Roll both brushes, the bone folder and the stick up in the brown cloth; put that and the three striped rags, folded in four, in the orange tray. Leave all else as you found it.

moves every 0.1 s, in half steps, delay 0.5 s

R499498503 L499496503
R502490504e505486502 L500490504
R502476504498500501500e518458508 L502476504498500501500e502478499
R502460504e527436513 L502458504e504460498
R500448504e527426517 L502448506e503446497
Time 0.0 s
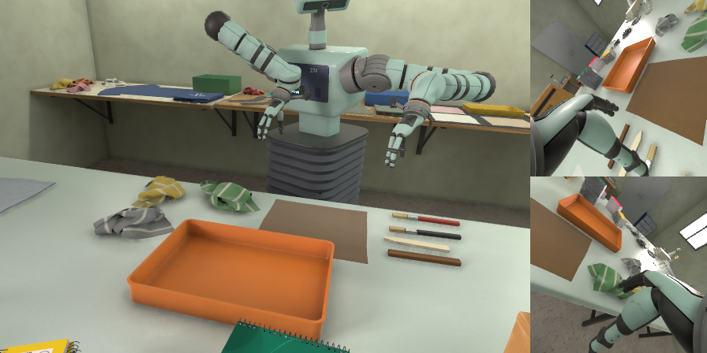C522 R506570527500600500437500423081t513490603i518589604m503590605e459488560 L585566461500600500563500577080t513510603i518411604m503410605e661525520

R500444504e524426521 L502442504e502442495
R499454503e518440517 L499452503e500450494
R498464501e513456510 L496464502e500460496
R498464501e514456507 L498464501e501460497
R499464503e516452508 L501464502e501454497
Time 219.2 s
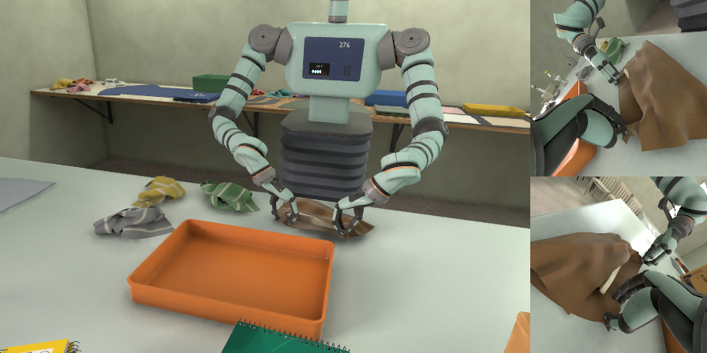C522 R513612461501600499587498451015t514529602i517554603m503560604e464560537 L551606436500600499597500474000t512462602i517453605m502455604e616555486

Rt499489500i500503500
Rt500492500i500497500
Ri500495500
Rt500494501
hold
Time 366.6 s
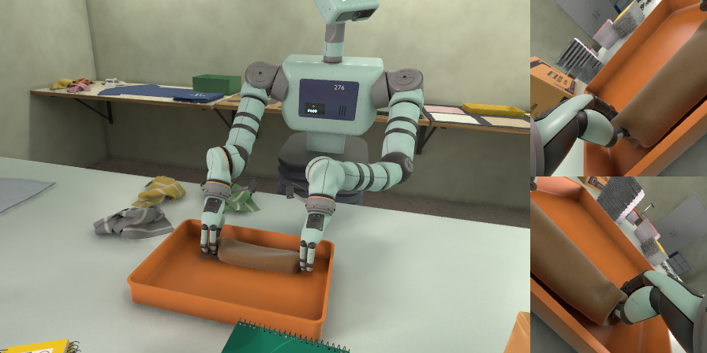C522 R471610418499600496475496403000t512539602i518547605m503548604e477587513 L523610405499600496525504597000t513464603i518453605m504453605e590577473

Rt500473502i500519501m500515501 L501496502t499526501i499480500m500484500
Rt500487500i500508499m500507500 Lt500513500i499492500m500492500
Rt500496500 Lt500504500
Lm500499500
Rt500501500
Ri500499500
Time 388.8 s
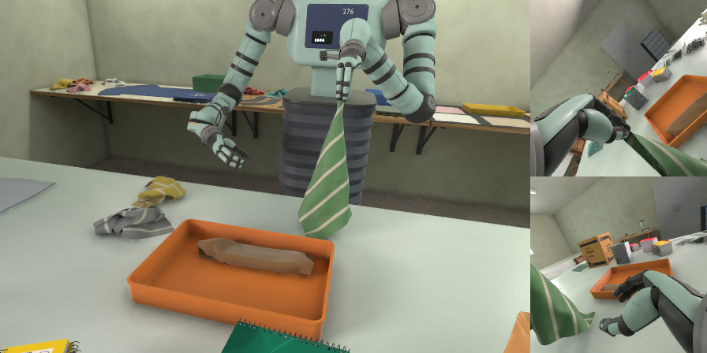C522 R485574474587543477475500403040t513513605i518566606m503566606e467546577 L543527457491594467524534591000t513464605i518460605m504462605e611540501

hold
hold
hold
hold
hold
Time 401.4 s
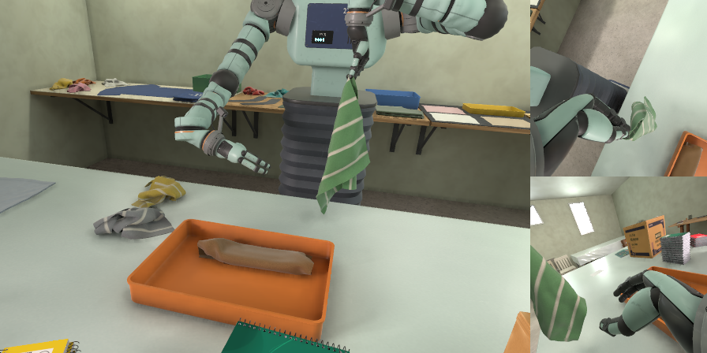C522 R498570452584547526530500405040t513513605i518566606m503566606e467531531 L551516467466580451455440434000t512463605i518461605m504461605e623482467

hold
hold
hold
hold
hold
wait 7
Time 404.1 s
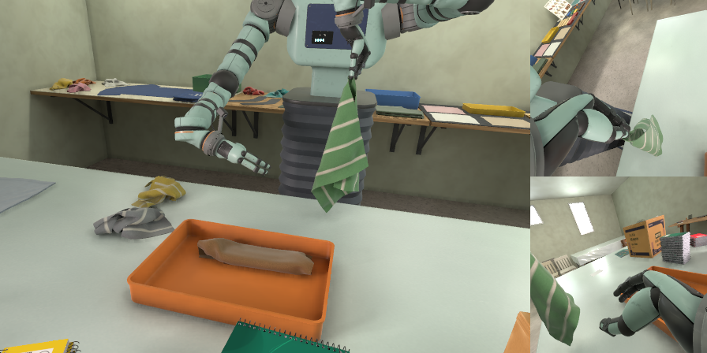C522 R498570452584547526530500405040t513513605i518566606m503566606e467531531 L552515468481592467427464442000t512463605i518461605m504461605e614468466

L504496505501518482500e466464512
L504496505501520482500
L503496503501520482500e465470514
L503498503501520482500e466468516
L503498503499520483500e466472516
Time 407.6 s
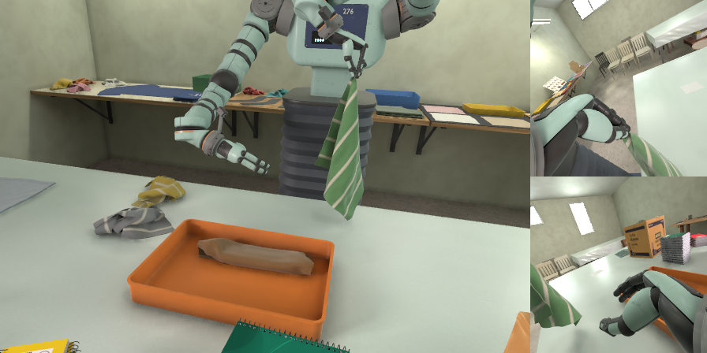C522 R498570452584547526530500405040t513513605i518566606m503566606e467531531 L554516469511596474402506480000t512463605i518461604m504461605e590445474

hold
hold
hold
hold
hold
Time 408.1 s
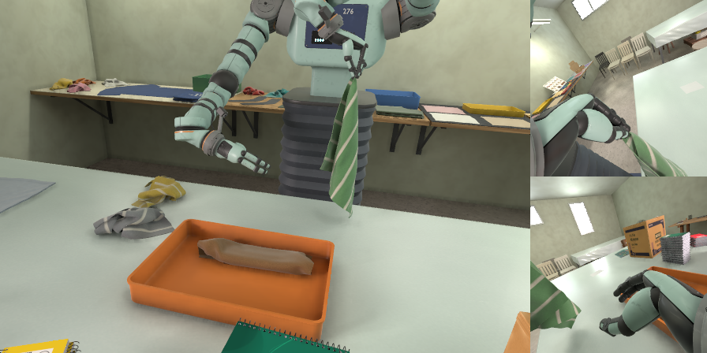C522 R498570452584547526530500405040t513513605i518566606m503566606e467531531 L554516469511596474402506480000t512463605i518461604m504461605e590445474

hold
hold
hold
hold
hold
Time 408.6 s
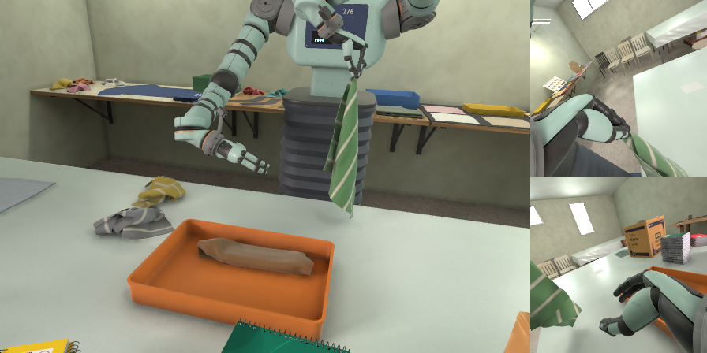C522 R498570452584547526530500405040t513513605i518566606m503566606e467531531 L554516469511596474402506480000t512463605i518461604m504461605e590445474

hold
hold
hold
hold
hold
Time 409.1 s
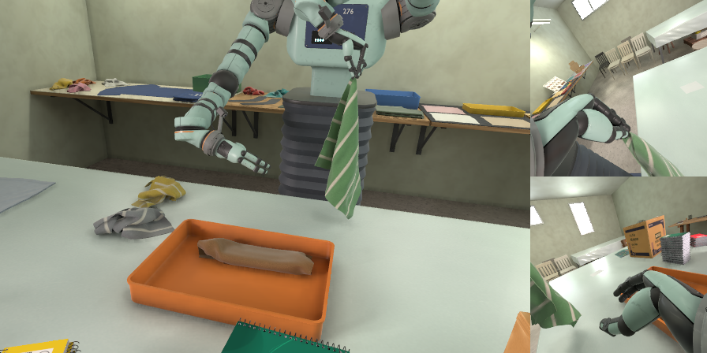C522 R498570452584547526530500405040t513513605i518566606m503566606e467531531 L554516469511596474402506480000t512463605i518461604m504461605e590445474

hold
hold
hold
hold
hold
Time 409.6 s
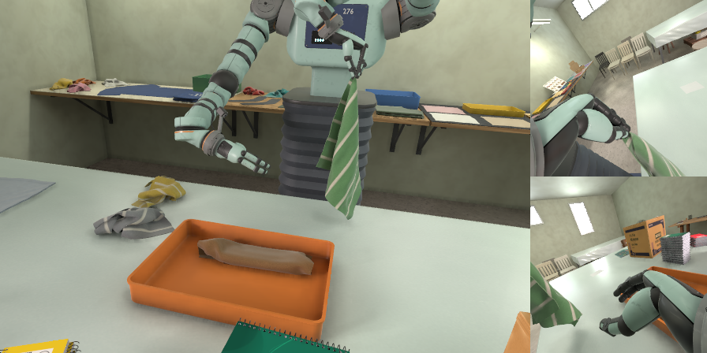C522 R498570452584547526530500405040t513513605i518566606m503566606e467531531 L554516469511596474402506480000t512463605i518461604m504461605e590445474

hold
hold
hold
hold
hold
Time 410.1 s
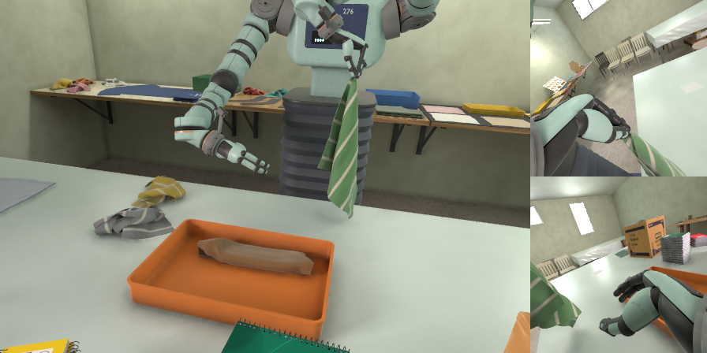C522 R498570452584547526530500405040t513513605i518566606m503566606e467531531 L554516469511596474402506480000t512463605i518461604m504461605e590445474

hold
hold
hold
hold
hold
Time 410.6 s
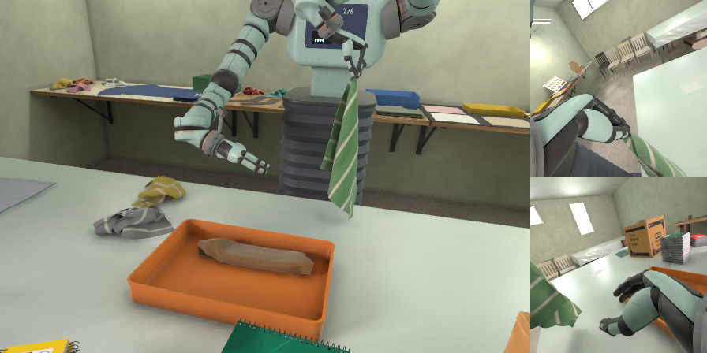C522 R498570452584547526530500405040t513513605i518566606m503566606e467531531 L554516469511596474402506480000t512463605i518461604m504461605e590445474

hold
hold
hold
hold
R517492499500494500500t500502500i500498500m500498500
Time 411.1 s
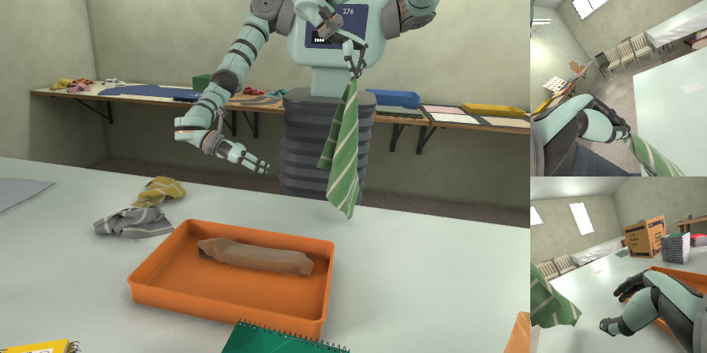C522 R498570452584547526530500405040t513513605i518566606m503566606e467531531 L554516469511596474402506480000t512463605i518461604m504461605e590445474

R533490497500486500500t500504499m500498499
R547488498501482502500t501516497i500490498m500494498
R556486499501480502500t500502500i500498500m500498500 L504498500
R560488499500478500500t501513497i500490498m500494499
R559490502500478500500t500494502i500502501m500500501
R559492506501480502500t500495501
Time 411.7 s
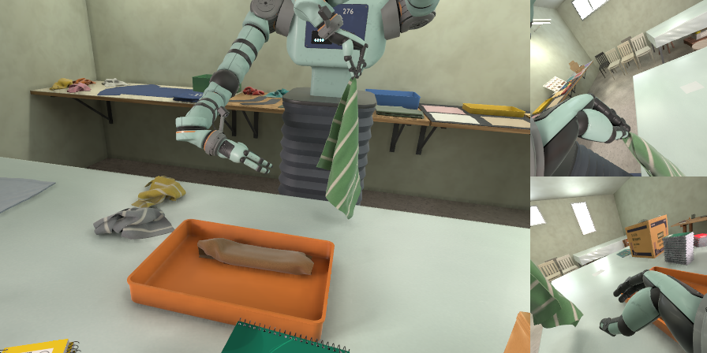C522 R500569452584547529533500406038t513514605i518565606m503565606e467531530 L554515469511596474402506480000t512463605i518461604m504461605e591445474

R557496511501480502500
R556498516500480500500i500502500
R555496518500482500500
R546498518500486500500t500499500
R535498516498490501500
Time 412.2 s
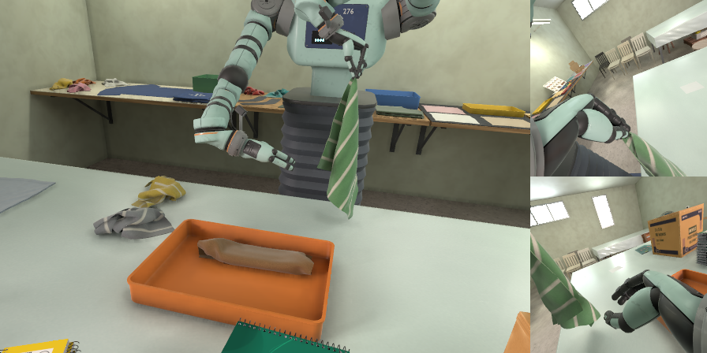C522 R515567452576547545551500414024t513523604i518558605m503560605e475527521 L554516469511596474402506480000t512463605i518461604m504461605e591445474

R519496509
R507496506500498500500
R502496504
hold
hold
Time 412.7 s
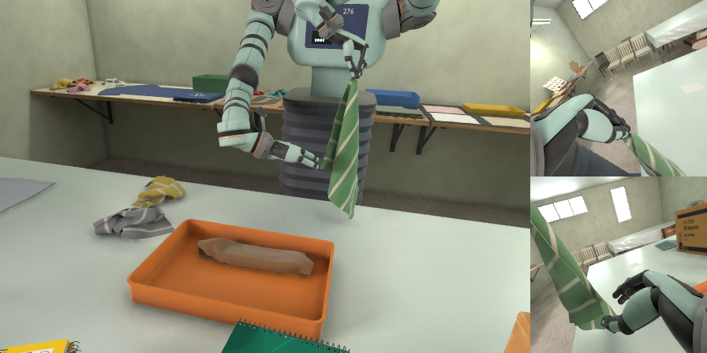C522 R528568456568547557564500423031t513517604i518562605m503561605e483525517 L554516469511596474402506480000t512463605i518461604m504461605e591445474

hold
R510502513
R518510523
R523514529
R524516533
R523514529499502498500
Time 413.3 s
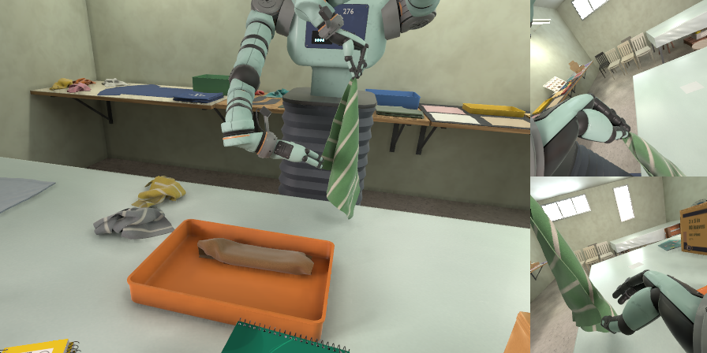C522 R530568456567547558565500424032t513517604i518562605m503561605e484526517 L554516469511596474402506480000t512463605i518461604m504461605e591445474

R518510523
hold
R504498505
Rt500503500i500497500m500497500
R501498502t500505500i500495500m500495500
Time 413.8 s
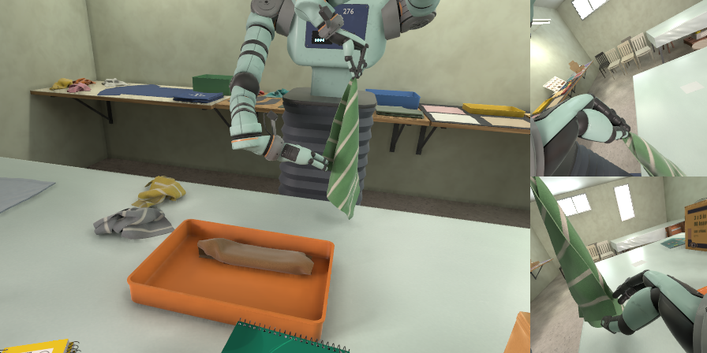C522 R535572463567547558565500424032t513517604i518562605m503561605e483532523 L554516469511596474402506480000t512463605i518461604m504461605e591445474

Ri500495500m500495500
Rt500504500i500495500m500494500
Rt500504500i500495500m500494500
Rt500504500i500495500m500494500
Rt500504500i500495500m500494500
Rt500504500i500495500m500494500
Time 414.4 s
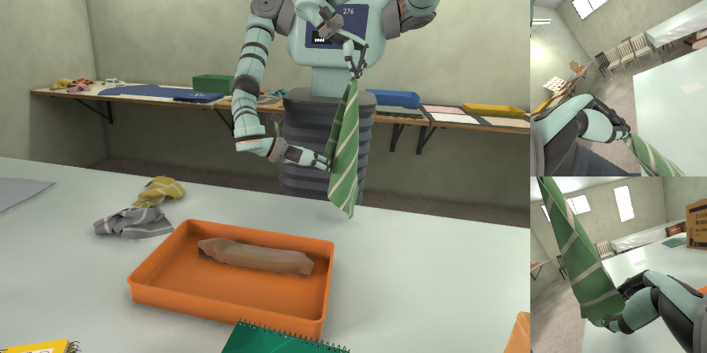C522 R537573465567547557565500424029t513518604i518560605m503560605e484535526 L554516469511596474402506480000t512463605i518461604m504461605e591445474

Rt500504500i500495500m500494500
Rt500504500i500494500m500494500
Rt500505500i500494500
Rt500505500i500494499
Rt500505500i500494499m500496499
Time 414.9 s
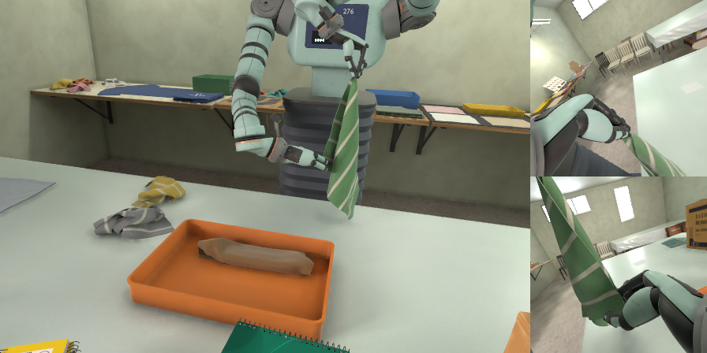C522 R536573465568547557565500424013t513525604i518552605m503550606e484534526 L554516469511596474402506480000t512463605i518461604m504461605e591445474

Rt500505500i500495499m500495500
Rt500506500
Ri499495498
Rt501519493i498488495m501493496
Rt504533483i496479489m502488492
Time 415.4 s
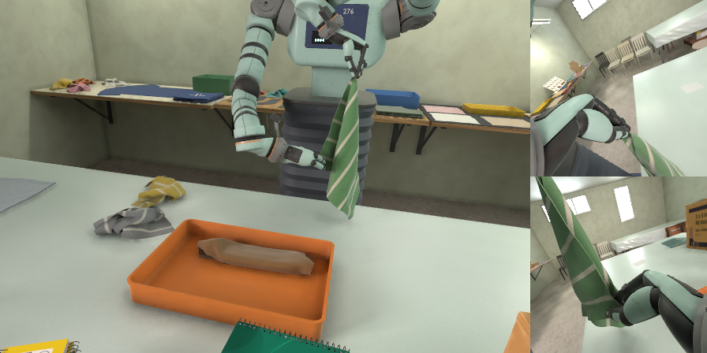C522 R536573465568547557565500424000t513531605i518544606m503542606e484534526 L554516469511596474402506480000t512463605i518461604m504461605e591445474

Rt506542473i495473483m502485490
hold
hold
hold
hold
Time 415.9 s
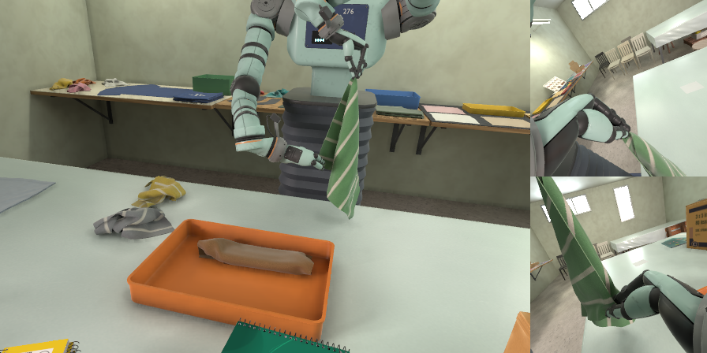C522 R536573465568547557565500424000t513532606i518541605m503539607e484534526 L554516469511596474402506480000t512463605i518461604m504461605e591445474

hold
Rm501490493
hold
hold
hold
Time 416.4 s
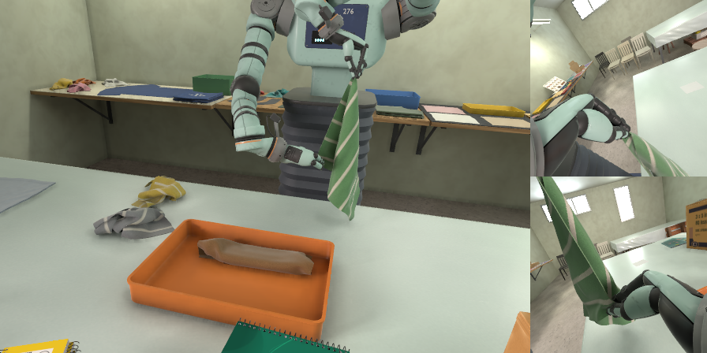C522 R536573465567547557565500424000t514535605i518540605m504535604e484534526 L554516469511596474402506480000t512463605i518461604m504461605e591445474

hold
hold
hold
hold
hold
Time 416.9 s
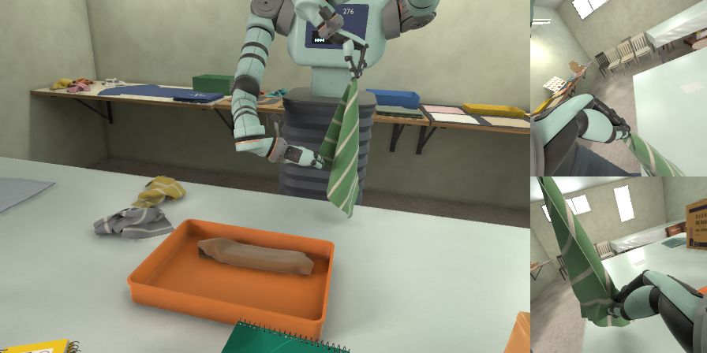C522 R536573465568547557565500424000t514535605i518540605m504535604e484534526 L554516469511596474402506480000t512463605i518461604m504461605e591445474

hold
hold
hold
hold
hold
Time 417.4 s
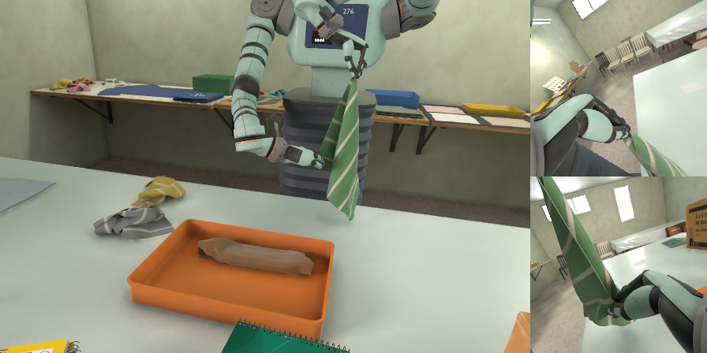C522 R536573465568547557565500424000t514535605i518540605m504534603e484534526 L554516469511596474402506480000t512463605i518461604m504461605e591445474

hold
hold
hold
hold
hold
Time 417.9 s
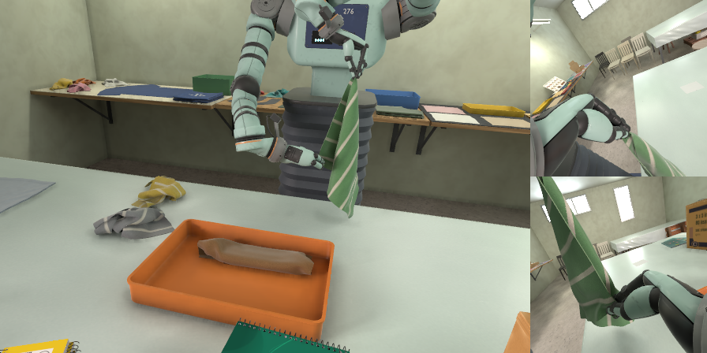C522 R536573465567547557565500424000t514535605i519541605m504532602e484534526 L554516469511596474402506480000t512463605i518461604m504461605e591445474

hold
hold
hold
hold
hold
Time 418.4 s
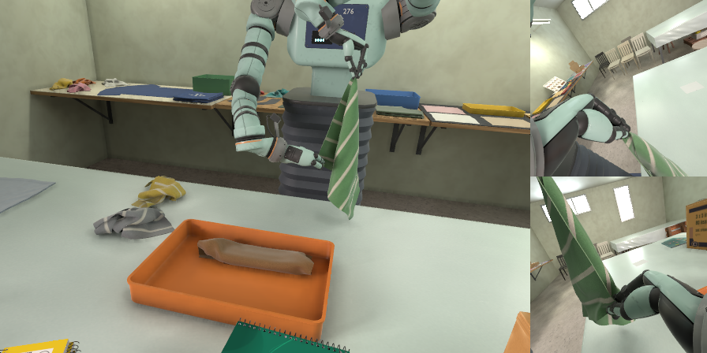C522 R536573465567547557565500424000t514535605i519541605m504532602e484534526 L554516469511596474402506480000t512463605i518461604m504461605e591445474

hold
hold
hold
hold
hold
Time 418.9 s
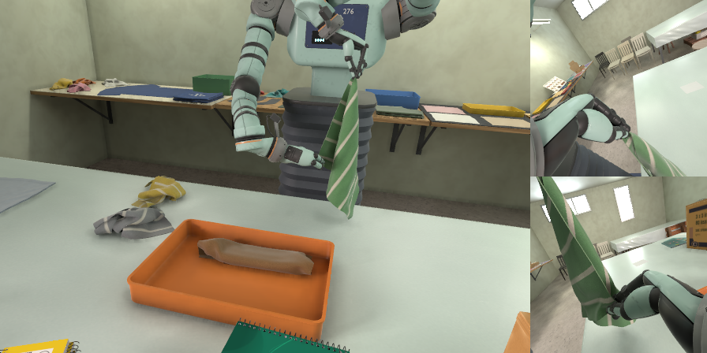C522 R536573465567547557565500424000t514535605i519541605m504532602e484534526 L554516469511596474402506480000t512463605i518461604m504461605e591445474

hold
hold
hold
hold
hold
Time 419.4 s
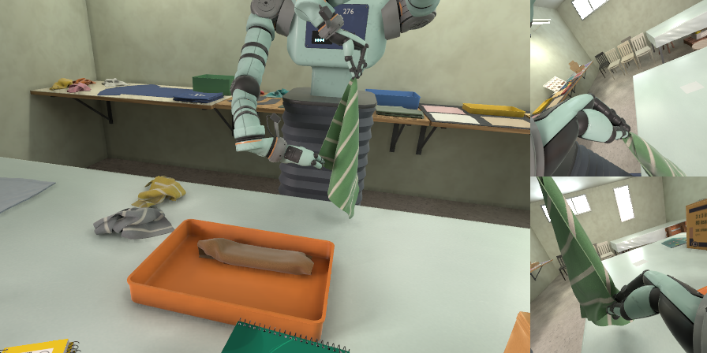C522 R536573465567547557565500424000t514535605i519541605m504532602e484534526 L554516469511596474402506480000t512463605i518461604m504461605e591445474

hold
hold
hold
R496496502499502503500 L503498501500496504500
R493494503497502503500 L504500500501492508500
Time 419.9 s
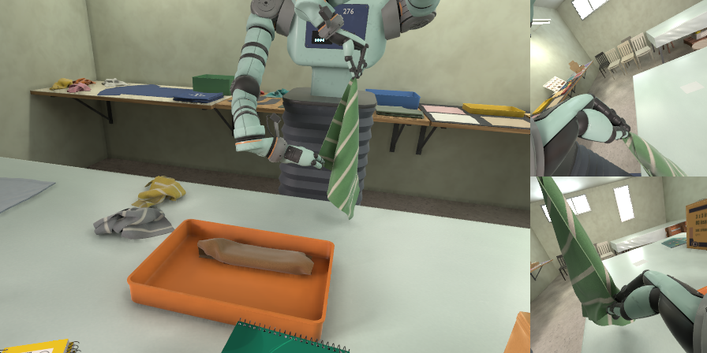C522 R536573465567547557565500424000t514535605i519541605m504532602e484534526 L554516469511596474402506480000t512463605i518461604m504461605e591445474

R489490505497504503500 L508502499500490511500
R484488504496506506500 L511502500501488513500
R480488504495506509500 L511504500500486515500
R480486504494508507500 L510506498501482519500
R479484507495510509500 L512506497501480519500
R477482507493510509500 L514506497501480519500
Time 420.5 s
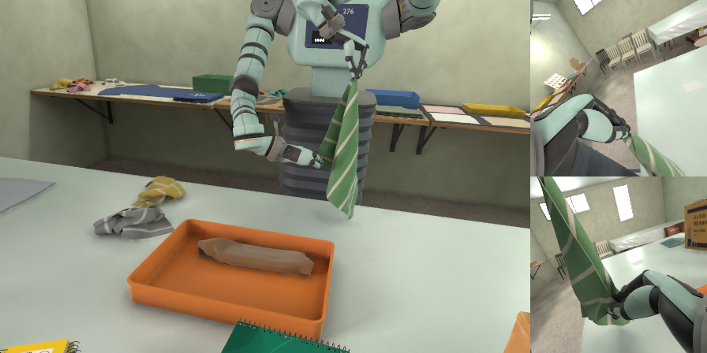C522 R535573465567548556564500423000t514535605i519541605m504532602e483535527 L554516469509596475403503477000t512463605i518461605m504461605e592446473

R477480507493508509500 L514508497502480521500
R477480507493508509500 L512508497502480521500
R477480507493510509500 L512506497503482518500
R478480509495510509500 L512506497502482516500
R478478509495510509500 L510508498502482516500
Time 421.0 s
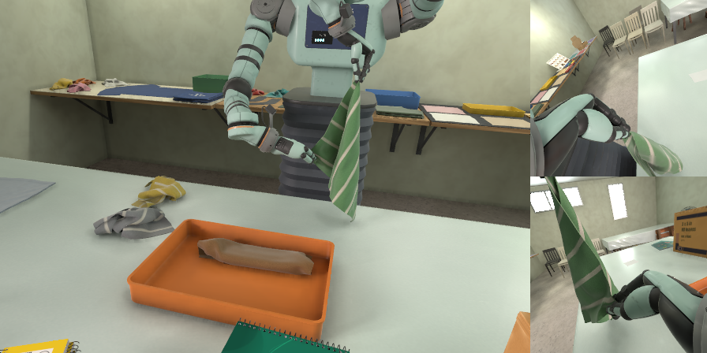C522 R530570465567556549558501419000t514535605i519541605m504532602e476537533 L556518468497597475408488463000t512464605i518461605m504461605e602449470

R479474511494510511500 L509510496503482518500
R479470511495510513500 L511510495505482517500
R477468512495510513500 L513510495507482517500
R477464512493510514500 L513512495508482518500
R479462511493512514500m501496497 L511512495506482519500
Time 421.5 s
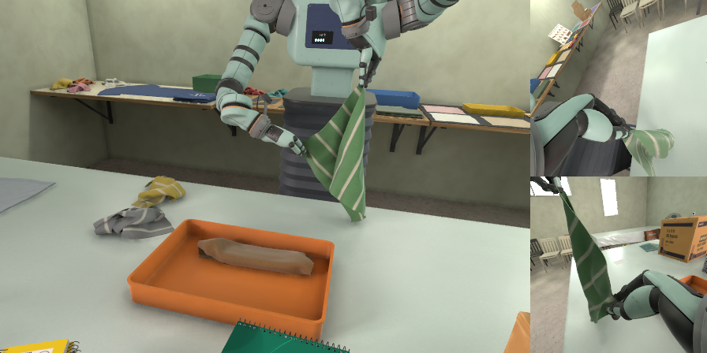C522 R523565466565565539550500414000t515535605i519541605m504531601e469539540 L559521467485596476420474446000t512463605i518461605m504461605e615455468

R481464512495512513500 L510512494508482518500
R481464512495510515500 L509512496509482518500
R483464511493510516500t504538475 L507510497509482516500
R487464510493510516500 L507510497507482517500
R489464511495512515500 L507510497509482516500
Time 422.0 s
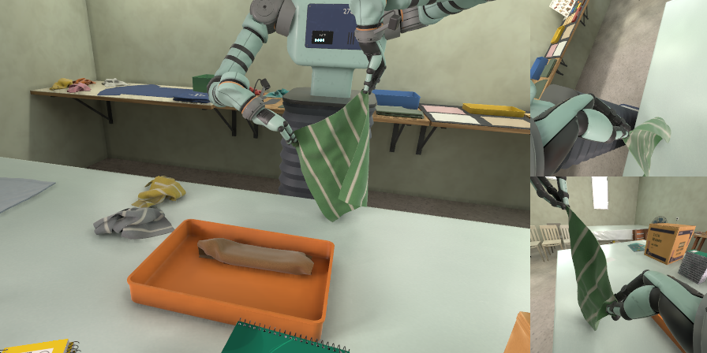C522 R516558468560575528541501409000t515535605i519541605m504530600e461537547 L561524465473593477436465432000t512463605i518460605m504461605e626461468

R492464512495512515500 L506508498511484517500
R494464511496512517500m500498499 L506510498511484517500
R496464512495514519500 L506510498511482517500
R496462512495514519500e488484487 L506510498514482518500
R497464514497512519500e491482482 L506508498514482518500
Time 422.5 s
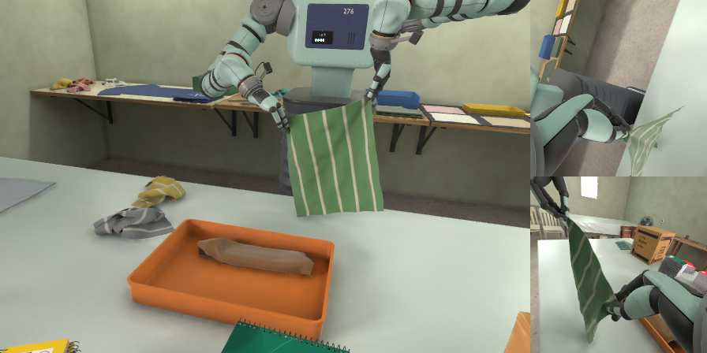C522 R511549471551584517531500405000t515536605i519542605m505528599e454534550 L563528463462590478455461420000t512463605i518460605m504461605e637468470

R499468513499512518500 L504508498511484515500
R498470512500510515500 L504506500510488513500
R499476509498508512500 L503504501509490511500
R499484507499506507500 L501502502506492508500
hold
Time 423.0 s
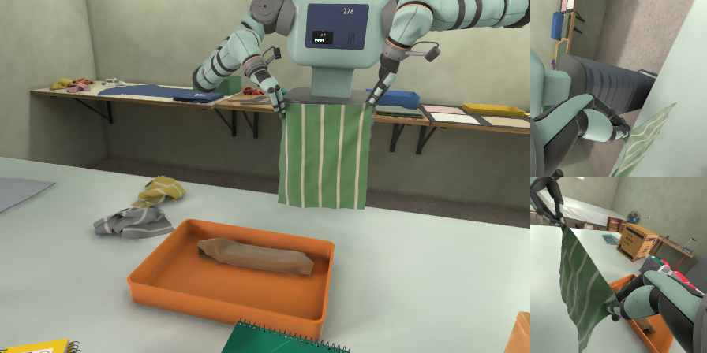C522 R509540473539592508520500402000t515536605i519542606m505528599e449529549 L564531462452586481473465411000t512463604i518460605m504461605e645475473

hold
hold
R501496502
hold
hold
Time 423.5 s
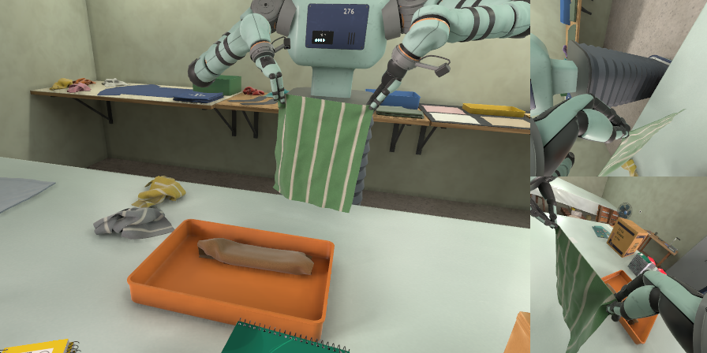C522 R508533475526597503510500401000t515536605i519542606m505528599e447524544 L564533461443581483489472405000t512463604i518460605m504461605e650480475

hold
hold
hold
hold
hold
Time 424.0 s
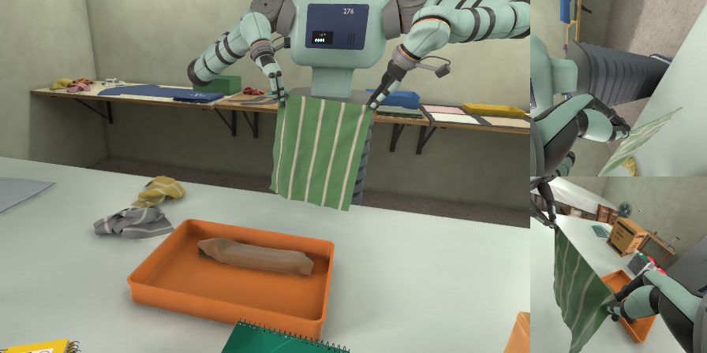C522 R508533475526597503510500400000t515536605i519542606m505528599e447524544 L564533461443580483489472405000t512463604i518460605m504461605e650480476

hold
hold
hold
hold
hold
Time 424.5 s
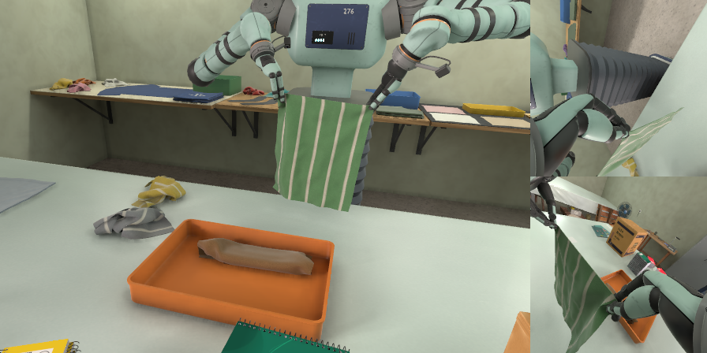C522 R508533475526597503510500400000t515536605i519542606m505528599e447524544 L564533461443580483489472405000t512463604i518460605m504461605e650480476

hold
hold
hold
hold
R499506509 L501504508501500497500
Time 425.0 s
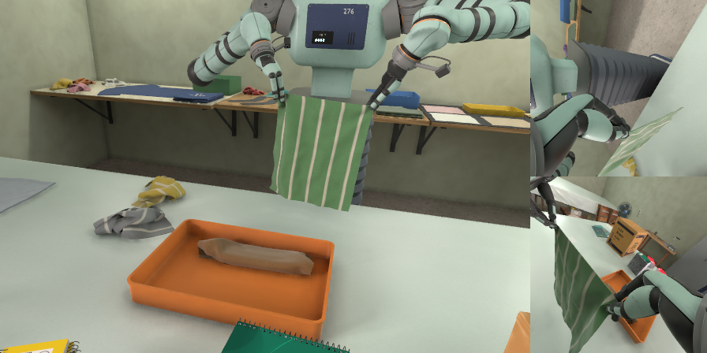C522 R508533475526597503510500400000t515536605i519542606m505528599e447524544 L564533461443580483489472405000t512463604i518460605m504461605e650480476

R502516514 L503512512
R502524516 L502518514500500496500
R502530516498500501500 L502524514
R499534509 L501530508497498497500
R497534499498502501500 L499532498
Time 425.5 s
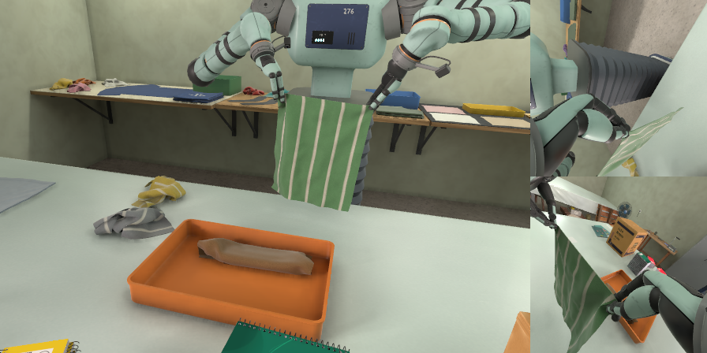C522 R508533476526597503510500400000t515536605i519542606m505528599e447524544 L564533461443581483489472405000t512463604i518460605m504461605e650480476

R495534487496502500500 L497534488496498500500
R493534479493500499500 L496534480494496502500
R493534477493500499500e519522514 L495532476493496503500
R493530477494500500500e519518509 L495530476492496501500
R494526474494500500500 L494526474492494501500
